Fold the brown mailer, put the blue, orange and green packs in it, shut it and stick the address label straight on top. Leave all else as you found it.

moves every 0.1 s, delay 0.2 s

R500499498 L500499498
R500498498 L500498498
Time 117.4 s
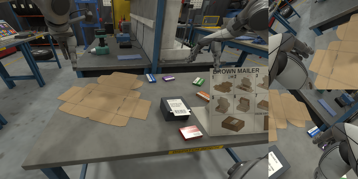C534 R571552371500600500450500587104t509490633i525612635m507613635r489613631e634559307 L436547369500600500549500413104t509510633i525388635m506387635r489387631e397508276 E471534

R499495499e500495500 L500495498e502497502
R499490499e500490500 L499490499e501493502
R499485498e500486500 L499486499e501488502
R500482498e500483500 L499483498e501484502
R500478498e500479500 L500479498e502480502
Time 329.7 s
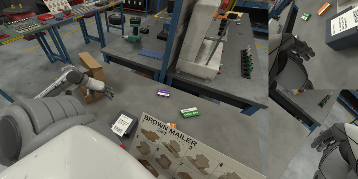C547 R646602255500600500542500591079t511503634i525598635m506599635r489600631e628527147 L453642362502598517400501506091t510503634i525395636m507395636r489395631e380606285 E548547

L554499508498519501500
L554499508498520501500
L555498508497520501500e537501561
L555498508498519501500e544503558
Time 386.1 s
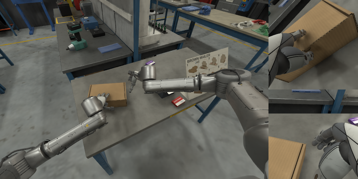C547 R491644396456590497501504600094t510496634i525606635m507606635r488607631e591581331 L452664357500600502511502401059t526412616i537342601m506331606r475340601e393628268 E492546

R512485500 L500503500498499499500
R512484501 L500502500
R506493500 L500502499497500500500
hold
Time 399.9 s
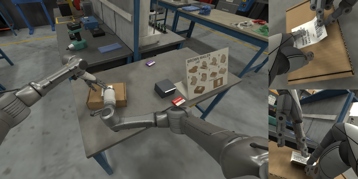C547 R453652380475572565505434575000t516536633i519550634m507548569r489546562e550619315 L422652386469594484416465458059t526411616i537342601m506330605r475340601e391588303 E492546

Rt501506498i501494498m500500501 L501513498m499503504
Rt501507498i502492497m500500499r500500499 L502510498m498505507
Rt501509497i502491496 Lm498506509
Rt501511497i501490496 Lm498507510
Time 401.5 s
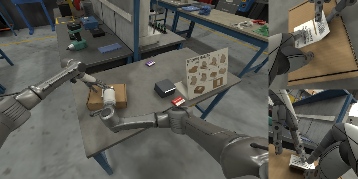C547 R454650378476572565505434575010t515526634i519558636m507547574r489545565e551620315 L423655387475596488413472459060t526411616i537342601m511328601r475340601e390591301 E492546

Rt499492499m500500502r500499503 Lm489514517
Rt501503500m500500502r500499502 Lm489516518
Rt501508501 Lm489516518
Rt501508501 Lm488517518
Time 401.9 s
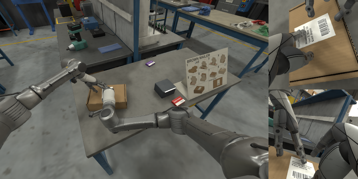C547 R453648377475572565505434575034t512511633i516576636m507547579r489544570e551620316 L423655387474596488413472459060t526411616i537342601m509328602r475340601e391591302 E492546

Rt501506501 Lm488517518
R501500501 Lm488517518
R500501502t501503500 Lm488517518
Rt501503500 Lm488517519
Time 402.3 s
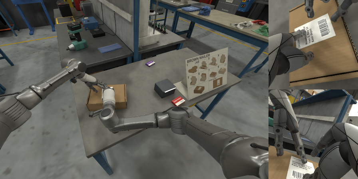C547 R453648377475572565505434575025t514520634i516576636m507547580r489543571e551620316 L423655387475596488413472459060t526411616i537342601m508329603r475340601e391591302 E492546

Lm488518519
Rt501503500 Lm487518519
Rt500502500 Lm487518519
R501500494
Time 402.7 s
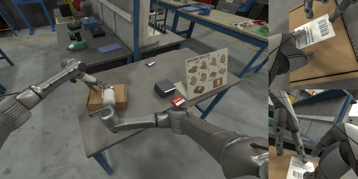C547 R453648378475572565505434575022t514523634i516576636m507547580r489543571e551620316 L423655387475596488413472460059t526411616i537342601m507329604r475340601e391591302 E492546

R502500484e502503497 Lm487519519
R502500476500501500500e502506495
R502500474e501508493
R505497473500502500500e503509492 L497501499
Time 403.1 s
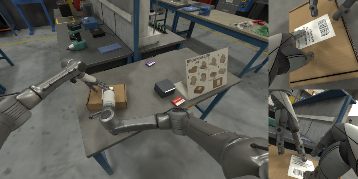C547 R454649374475572565505434575021t514525634i516576636m507547580r489543571e552621315 L423655387475596489413472460059t526411616i537342601m507330605r475340601e391591302 E492546

R510492472e508507493 L498487501496498507500e506485511
R519485474e518504496 L500482490496499507500
R531477479e529500499 L503487468m495511509
R541473484e538496502 L504497460m499501500
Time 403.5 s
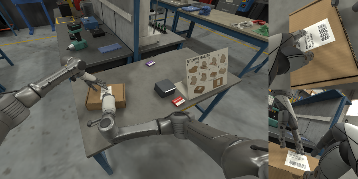C547 R457646362476572565507434575021t514525634i516576636m507547580r489543571e554624312 L423651387473595487413470460053t526411616i537342601m495342618r475340601e391589302 E492546

R546473489e543493503 L503505474m501497497
R549475495e546490502 L502510492m509487489
R551477499e547487500 L501513500m512486487
R551477499e547485499 L501513500m513487487
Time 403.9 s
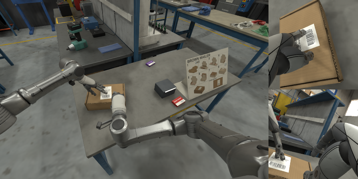C547 R473636357476572565507434575021t514525634i516576636m507547580r489543571e568623313 L424650376470594486415467460052t526411616i537342601m493345619r475340601e382589296 E492546

R550476498e547484497 L501509498m510493491
R539480497e537486497 L501500498m507497496
R521489498 L501487498m506500500
L501483491m504501501
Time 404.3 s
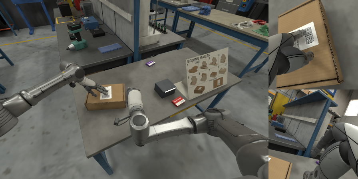C547 R493627356476572565507434575021t514525634i516576636m507547580r489543571e587617312 L424654376471595486415468459060t526411616i537342601m504328601r475340601e383591295 E492546

L501488479m500502502
L501499475m497502503
L501506485
L501511495
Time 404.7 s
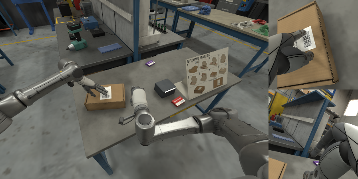C547 R495625355477572565507434575021t514525634i516576636m507547580r489543571e592615311 L425649371469594485415466460059t526411616i537342601m509329604r475340601e380589293 E492546

L502513500
L501510500
hold
L500498498m499502503
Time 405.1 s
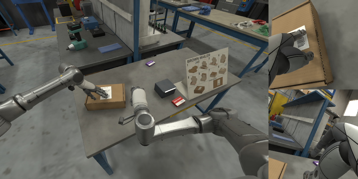C547 R495625356477572565507434575021t514525634i516576636m507547580r489543571e592615311 L425653369470594485415466460060t526411616i537342601m507329603r475340601e379592291 E492546

L501487499m499503504
L501483492m499503504
L502488478
L502498474m500499499
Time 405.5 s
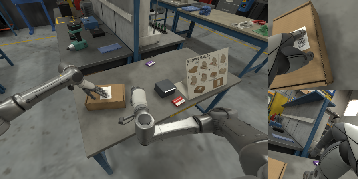C547 R495626356477572565507434575021t514525634i516576636m507547580r489543571e592615311 L425651369470594485415466460059t526411616i537342601m506331606r475340601e378591291 E492546

L501506483
L500511495
L501513500
L501510500
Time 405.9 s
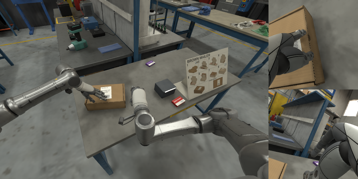C547 R495625356477572566507434575021t514525634i516576636m507547580r489543571e592615311 L425651362469594485415466460059t526411616i537342601m506330605r475340601e374591287 E492546

hold
hold
Lm500502502
Lm500503503
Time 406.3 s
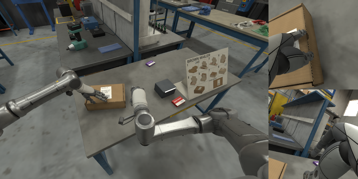C547 R495625356477572566507434575021t514525634i516576636m507547580r489543571e592615311 L425654362471594486415467460060t526411616i537342601m506329603r475340601e375593286 E492546

L501502499
Lm500503504
hold
Lm500503505
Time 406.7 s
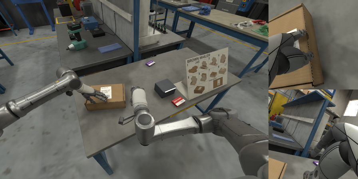C547 R495625356477572566507434575021t514525634i516576636m507547580r489543571e592615311 L425654362471595486414468460060t526411616i537342601m506329603r475340601e374593286 E492546

R501499499
Lm499504506
R501499499
hold
Lm499504506
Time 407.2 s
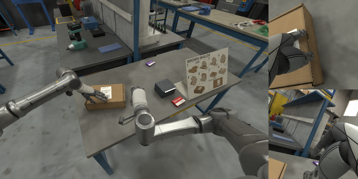C547 R495625356477572566507434575021t514525634i516576636m507547580r489543571e592615311 L425654362471595486414468460060t526411616i537342601m506329604r475340601e374593286 E492546

L500500499
L499490498
L496479497m500504505
L487472493
L476472488m501498497
L467475482m500497496
